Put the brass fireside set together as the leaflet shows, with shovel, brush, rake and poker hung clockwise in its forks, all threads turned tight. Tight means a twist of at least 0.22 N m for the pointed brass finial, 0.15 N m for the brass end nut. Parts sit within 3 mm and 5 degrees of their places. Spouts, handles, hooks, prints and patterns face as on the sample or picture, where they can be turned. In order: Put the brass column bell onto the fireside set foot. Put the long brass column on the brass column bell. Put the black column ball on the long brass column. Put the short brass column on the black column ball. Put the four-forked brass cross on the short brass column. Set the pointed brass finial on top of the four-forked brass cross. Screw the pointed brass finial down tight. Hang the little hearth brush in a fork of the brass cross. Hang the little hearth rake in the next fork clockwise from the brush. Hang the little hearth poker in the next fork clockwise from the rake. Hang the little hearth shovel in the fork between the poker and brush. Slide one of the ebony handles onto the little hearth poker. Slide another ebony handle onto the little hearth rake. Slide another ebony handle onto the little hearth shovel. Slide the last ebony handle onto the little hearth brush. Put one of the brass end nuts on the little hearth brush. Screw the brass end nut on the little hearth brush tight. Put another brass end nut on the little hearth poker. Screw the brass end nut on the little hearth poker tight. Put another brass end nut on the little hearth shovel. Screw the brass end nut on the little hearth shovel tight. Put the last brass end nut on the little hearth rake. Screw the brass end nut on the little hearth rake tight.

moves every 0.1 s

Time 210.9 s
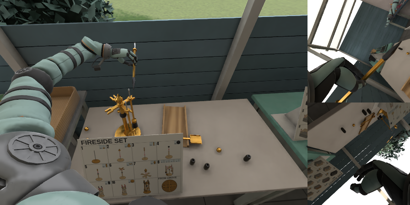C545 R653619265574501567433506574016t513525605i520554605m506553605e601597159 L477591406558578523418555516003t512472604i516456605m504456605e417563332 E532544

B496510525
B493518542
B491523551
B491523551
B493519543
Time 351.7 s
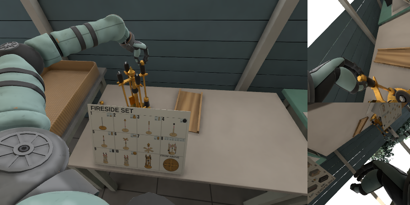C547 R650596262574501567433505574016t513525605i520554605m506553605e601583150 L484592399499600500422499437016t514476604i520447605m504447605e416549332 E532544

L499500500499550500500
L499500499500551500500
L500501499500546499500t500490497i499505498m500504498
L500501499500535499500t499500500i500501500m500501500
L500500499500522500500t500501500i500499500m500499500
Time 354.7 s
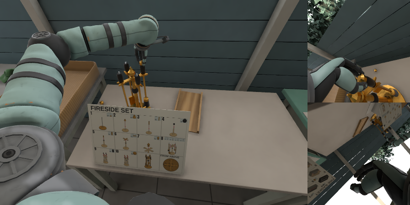C547 R650596262574502567433505574016t513525605i520554605m506553605e601583150 L484592399499600500549500413017t512477604i521447606m506446605e432545339 E532544

hold
L500501499t502486496
L500501499500501500500
L499501499500510499500
L499501500500522499500
L499501499500535499500t502485496i498511497m499506498
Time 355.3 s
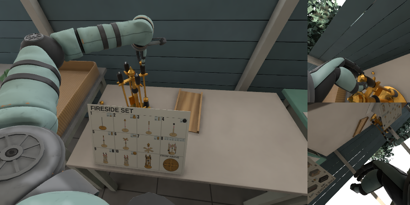C547 R650596262574502567433505574016t513525605i520554605m506553605e601583150 L484592399500600500528500404017t512477604i521447606m506447605e428546338 E532544

L499501499500546499500t502483494i498512496m499507497
L499501499500551500500t502481494i498513496
L500501499500552500500t502480493i497513495m500508497
L500501499500551499500
L499501499500551499500m500507497
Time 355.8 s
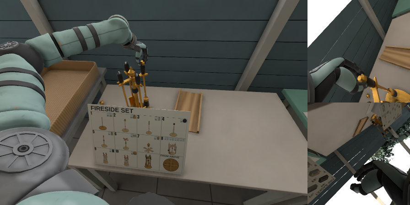C547 R650596262574501567433505574016t513525605i520554605m506553605e601583150 L484592399499600500438499421016t512476604i520447606m505447605e415547332 E532544

L499501500500552499500
L499501500500552499500
L500501499500552499500
L500501499500550500500t502485496i499510497m500505498
L500500499501541500500t500495499i500504499m500502499
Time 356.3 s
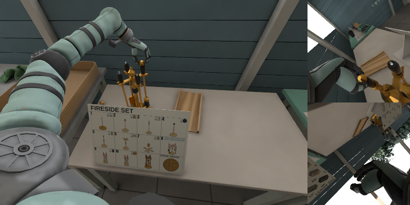C547 R650596261574502567433505574016t513525605i520554605m506553605e601583150 L484592399501600500400501504017t513477604i521447606m505447605e427556337 E532544

L500500499501530500500t500501500i500499500m500499500
L499501499500516501500t500501500
L499501499500504501500t500501500i499498500m500498500
L499500499500490501500t500502500i499498500m500497500
L499500499500477501500t500505499i499493499m500494500
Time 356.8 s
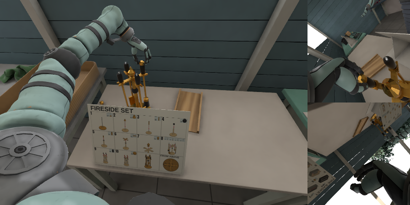C547 R649596261574502567433505574016t513525605i520554605m506553605e601583150 L484592399501600500402501517022t513479605i520445606m505445605e434556340 E532544

L499501499500464500500t500507499i500492499m500493500
L499501499500454500500t500504500
L499501499500449500500i500497500e464480483
L500500499500448499500
L500500499501448499500
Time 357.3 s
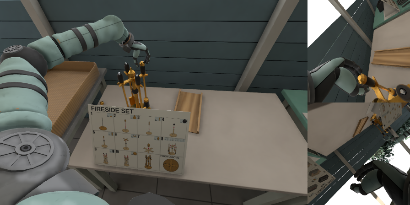C547 R650597262574501567433505574016t513525605i520554605m506553605e601584151 L484593399500600499421499438035t513485604i520437605m505438605e416550333 E532544

L500501499500449500500
L500500500500448499500
L500500500501448500500
L500500500501448500500
L500500500500447500500t500497500i500503500m500502500
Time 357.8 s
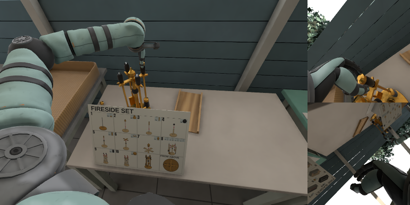C547 R650597262574501567433505574016t513525605i520554605m506553605e601584151 L484593399501600500516500401034t513484604i520437605m505438605e422546336 E532544

L499500500500448500500t500494500i500505500m500504500
L500500500500450501500
L500500499500459501500t500495500i500505500m500504500
L500500499499470501500t500496500i500505500m500504500
L499500499499484501500t500496500i500505500m500504500
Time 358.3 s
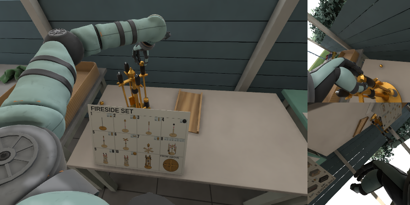C547 R650597262574502567433505574016t513525605i520554605m506553605e601584151 L484593399501600500577499436022t513478604i520444605m505443605e441545341 E532544

L499500499500495501500t500501500i500505500m500504501
Lt500502500i500505500m500499500
Lt501493498i500503499m500502499
Lt502483495i499505498m500505497
L500501499500502500500t501486497m500505498
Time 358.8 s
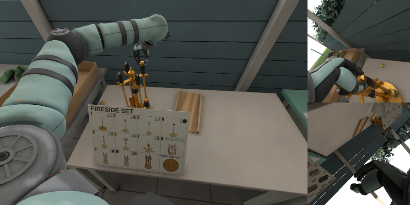C547 R650597262574502567433505574016t513525605i520554605m506553605e601584150 L484593399500600500580500440018t513476604i520447605m505445605e442544341 E532544

L499501499500511500500t500491498m500504499
L498501499500522499500t500491498i499507498m500505499
L498501499500536499500t500488497m500506498
L498501499500547500500t500486495i499508497
L499501499500551500500t501483495i499509497m500507497
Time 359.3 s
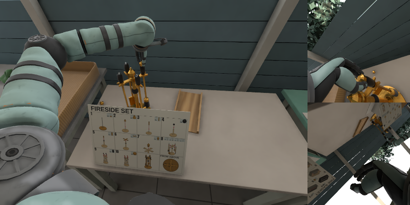C547 R650597262574501567433505574016t513525605i520554605m506553605e601584151 L484593399500600500540500408017t513476604i520447605m505446605e429547338 E532544

L499501499500552499500t501482494i499509497m500508497
L499501499500552499500
L499501499500552500500t500482494
L499501500500552499500m499508497
L499501500500552499500
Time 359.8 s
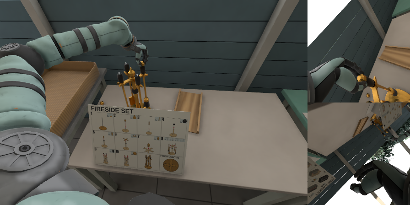C547 R650597262574501567433505574016t513525605i520554605m506553605e601584151 L484593399499600499438499421016t513475604i520447605m505446605e415548332 E532544

L499500500500552499500
L499500500500552499500
L499501500500552499500
L500501500500550499500t500487496i499507498m500506498
L500500499500541499500t500495499i500502499m500502499
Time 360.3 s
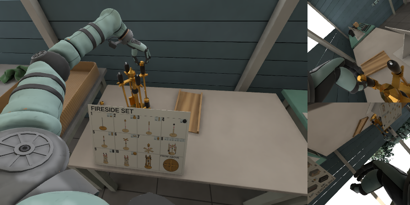C547 R650597262574502567433505574016t513525605i520554605m506553605e601584151 L484593399500600500400500503016t513476604i520447605m505446605e427556337 E532544

L500500499500531500500t500501500i500499500m500499500
L500501499500517500500t500501500i500499500m500499500
L500501499500504500500t499502500i500499500m500498500
L499500499500490501500t499502500i500498500m500498500
L499500499500478501500t499506500i500493500m500495500e471497493
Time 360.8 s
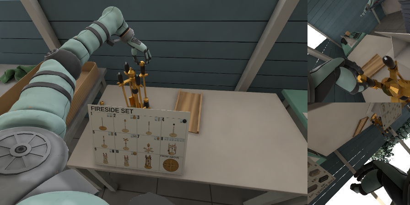C547 R650597262574502567433505574016t513525605i520554605m506553605e601584150 L484593399500600500401500513022t513478604i521444605m505443605e434557340 E532544

L499501499500466500500m500495500
L499501499499456499500i499495500m500496500
L500500499500452499500
L500501499500451500500m500499500
L500500498500451499500t500501500
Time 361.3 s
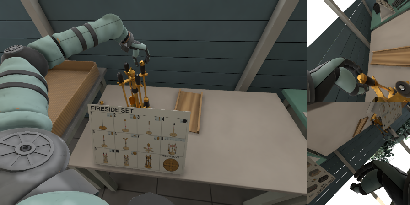C547 R650596262574501567433505574016t513525605i520554605m506553605e601583150 L484593399499600499424499435033t513483604i520438605m505438605e416550333 E532544

L500500499500451499500
L500501500500451500500
L500500500501450500500
L500500500501450500500
L500500500500452500500
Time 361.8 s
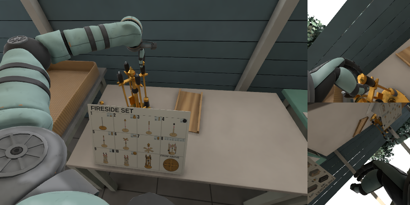C547 R650596262574501567433505574016t513525605i520554605m506553605e601583150 L484592399500600499497499400033t513484604i520438605m505438605e420545335 E532544

L499500500500461500500
L499500500500472501500
L499501499500485501500
hold
L499501499500499500500
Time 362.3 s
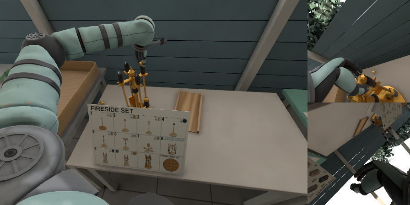C547 R650596262574502567433505574016t513525605i520554605m506553605e601583150 L484592399500600500540500408033t513484604i520438605m505438605e429545338 E532544

hold
hold
L500500499500493501500t500497500i500503500m500502500
L500500499500487501500t500495500i500505500m500504500
L501500500500491500500m500504500
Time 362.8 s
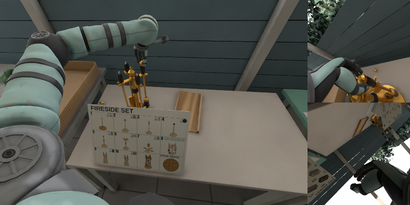C547 R650596262574502567433505574016t513525605i520554605m506553605e601583150 L484592399500600500549500413029t513482604i520440605m505440605e432545339 E532544

Lt500496500i500505500m500504500
Lt500496500i500505500m500504500
Lt500496500i500505500m500504500
Lt500496500i500505500m500504500
Lt500501500i500500499m500502500
Lt500493498i500504499m500502499
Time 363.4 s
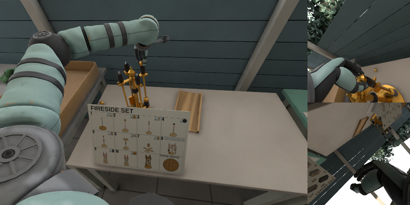C547 R650596262574502567433505574016t513525605i520554605m506553605e601583150 L484592399500600500551500414019t513478605i520446606m505445605e432545339 E532544

Lt501485496i499507498m500505498
Lt502479493i498510497m500508496
hold
L499500499500504500500i498511496m500510496
L498500499501514500500
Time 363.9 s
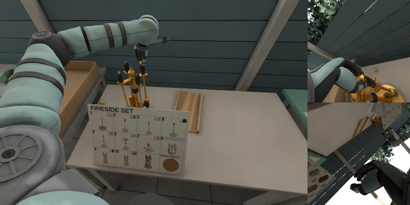C547 R650596262574502567433505574016t513525605i520554605m506553605e601583150 L484592399500600500549500413016t514475604i519447605m505446605e432545339 E532544

L498501499501525500500
L498501499500537500500i499510497m499509497
L498500500500541500500e474497489
L499500500500534500500
L499500500500522500500t499481493
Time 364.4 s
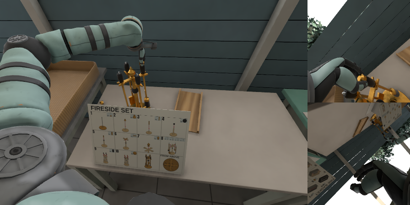C547 R650596262574501567433505574016t513525605i520554605m506553605e601583150 L484592399499600500491500400016t515475604i520447605m505447605e420545334 E532544

L499500500500510500500
hold
hold
hold
hold
L499501499500513499500t498479492i498512496m500509496
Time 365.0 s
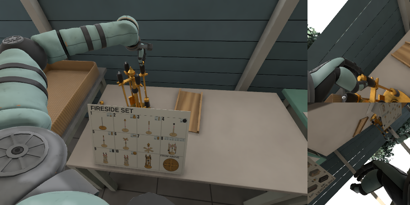C547 R650596262574502567433505574016t513525605i520554605m506553605e601583150 L484592399499600500483500401016t515475604i520447605m504447605e418545334 E532544

L499501499500525499500t498478492m500510496
L498501499500529499500
L498501500500528499500t498477491m500510495
L499500500500517500500
L499500500500506500500
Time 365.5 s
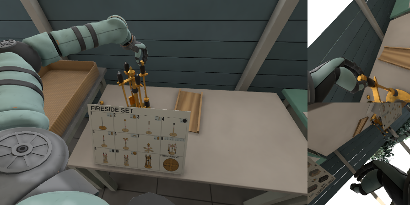C547 R650596262574501567433505574016t513525605i520554605m506553605e601583150 L484592399500600500443500418016t515475604i520447605m504447605e415546332 E532544

hold
hold
L499501500500510500500t496477491
L499501500500520500500
L499501500500523500500
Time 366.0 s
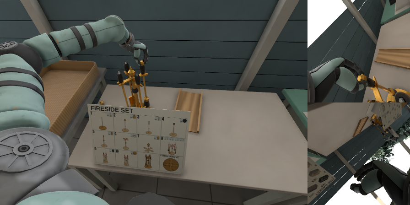C547 R650596262574501567433505574016t513525605i520554605m506553605e601583150 L484592399500600500428500430016t515475604i520447605m504447604e415547332 E532544

L499501500501522500500
L499500500501514499500
hold
L499501500500502500500t493477491i498513495m501508496
hold
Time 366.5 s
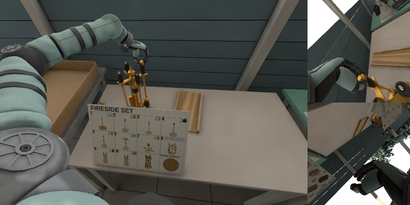C547 R650596262574501567433505574016t513525605i520554605m506553605e601583150 L484592399501600500418501443016t517475604i519447605m505448604e415549332 E532544

hold
L499501500500513500500
L499500500500524500500t492477491i499513496m500508497
L499500500500518500500
hold
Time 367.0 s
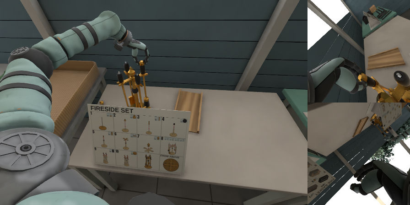C547 R650596261574502567433505574016t513525605i520554605m506553605e601583150 L484592399501600500408501462016t513475604i520446606m505448604e418552334 E532544

hold
hold
hold
L500500498500508500500
L500500498500515500500
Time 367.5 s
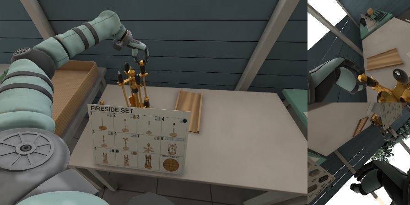C547 R650596261574502567433505574016t513525605i520554605m506553605e601583150 L484592399501600500405501470016t513475604i521446606m505448604e419553334 E532544

L500500498500511500500
hold
L500500498
hold
hold
L500500498500491501500t496480492i497514495m500507497
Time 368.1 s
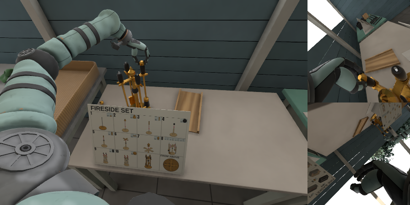C547 R650596261574502567433505574016t513525605i520554605m506553605e601583150 L484592399501600500404501473015t513475604i521446606m505448604e421554335 E532544

L500500498500483500500t497486495i498510497m500505498
L500500498500488500500t499495499i499503499m500502500
L500500499500496500500t501500500i500499500m500499500
Lt502501500i500498500
Lt501501500i500498500m500498500
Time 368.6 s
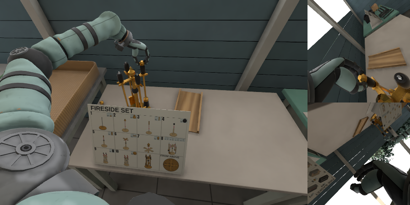C547 R650596261574502567433505574016t513525605i520554605m506553605e601583150 L484592399501600500409501459019t513477604i522444606m505446605e418552334 E532544

Lt500502500i500498500m500498500
Lt500505500i499494500m500494500
Lt500508500i499493500m500491500
L499501499t500505500m501494500
Li499498499
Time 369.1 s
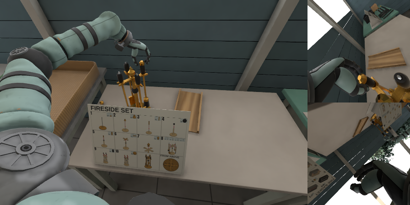C547 R650596261574502567433505574016t513525605i520554605m506553605e601583150 L484592399501600500409501460034t512484604i520437605m506438605e418552334 E532544

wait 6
L499500500
hold
hold
hold
L500500498500511501500
L500500498500520501500t500497500i500502500m500502500
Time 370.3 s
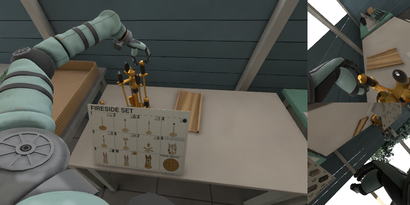C547 R650596262574501567433505574016t513525605i520554605m506553605e601583150 L484592399500600500405500470034t512484604i520437605m506438605e419552334 E532544

L501501499500515500500t500494500i500504500m500504500
Lm500504500
L499500499500501500500t500495500i500504500m500504500
L499500499500501500500t500496500i500504500m500504500
Lt500496500i500504500m500504500
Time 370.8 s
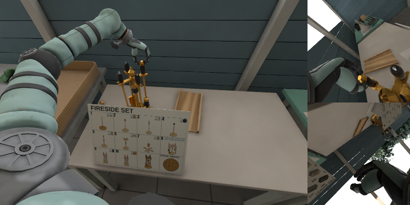C547 R650596262574501567433505574016t513525605i520554605m506553605e601583150 L484592399500600500402500480021t513477604i520443605m506444605e422554336 E532544

Lt500501500i500504500m500504500
Li500504500m500499500
Lt500497499i499500500m500501499
Lt501490498i499501500m499503499
Lt501486496i499503499m499506498
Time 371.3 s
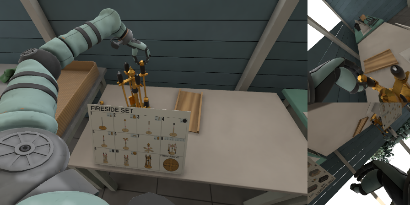C547 R650596261574502567433505574016t513525605i520554605m506553605e601583150 L484592399500600500402500480019t513476604i520445605m505444605e422554336 E532544

Lt501490498i500503499m500504499
Li500504499m500505499
L500500499500498500500m500506498
L499499499500493500500
L499498498500489500500i499504499
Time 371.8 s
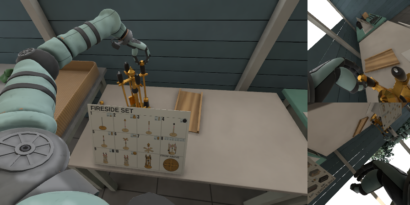C547 R650596261574502567433505574016t513525605i520554605m506553605e601583150 L484592399500600500403500475018t513476604i520445605m505445605e421553335 E532544

L499499498501488500500t500490497
L499499499501490500500t500489497i499505499
L499499499500494500500t500487496i499506498m500507497
L499501499
L499502499
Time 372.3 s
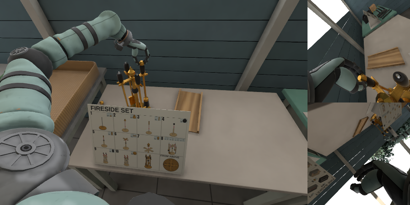C547 R650596261574502567433505574016t513525605i520554605m506553605e601583150 L483592399500600500408500461018t513475604i520445605m506445605e418552334 E532544

Lm499506498
hold
L500501499
hold
L499501499
hold
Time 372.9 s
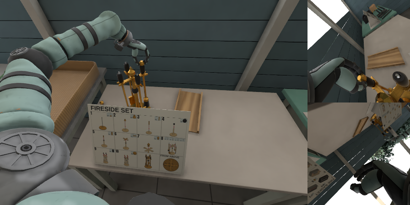C547 R650596261574502567433505574016t513525605i520554605m506553605e601583150 L483592399500600500408500461017t513475604i520445605m505445605e418552334 E532544

L499501499500502500500
L499500499500504500500
L500500500500505500500e503498501
L500501500
Lt500493498i500503499m500504499
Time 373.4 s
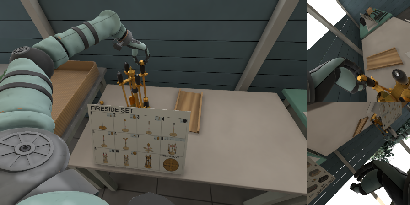C547 R650596261574502567433505574016t513525605i520554605m506553605e601583150 L483592399500600500406500467017t513475604i520445605m505445605e419552334 E532544

L499501499t500499500i500501500m500501500
Lt500501500i500499500m500499500
Lt500501500i500498500m500498500
Lt500502500i500498500m500498500
Lt500502500i500497500m500497500
Lt500506500i500494500m500495500
Li500496500
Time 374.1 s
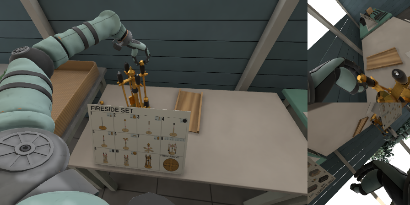C547 R650596261574502567433505574016t513525605i520554605m506553605e601583150 L483592399500600500406500467024t512478604i520442605m505441605e419552334 E532544

Li500497500
Lm501499500
Lt500501500
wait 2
L499488499t500505500i500496500m500495500
L497475500499500500500t500507500i500493500m500493500
